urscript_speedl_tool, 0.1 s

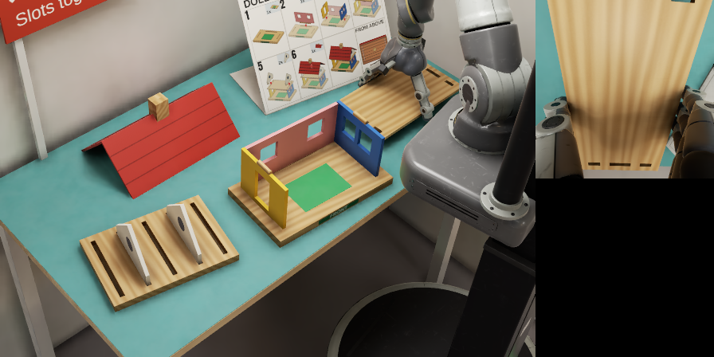R 381 1403 1670, -1 100 1, -68 -1 73, 152, tips 0 -101 171, 30 96 175, 0 95 175, -30 95 175. Camera 1443, 2 72 70, 100 -3 0

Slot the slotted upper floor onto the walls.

speedl(in_tool([-0.001, 0.000, -0.038, 0.00, 0.00, 0.00]), a=5)
rq_move(0)
set_thumb([0.000, 0.000, 0.000])
set_index([0.000, 0.000, 0.000])
set_middle([0.000, -0.016, 0.005])
set_ring([0.000, -0.017, -0.005])
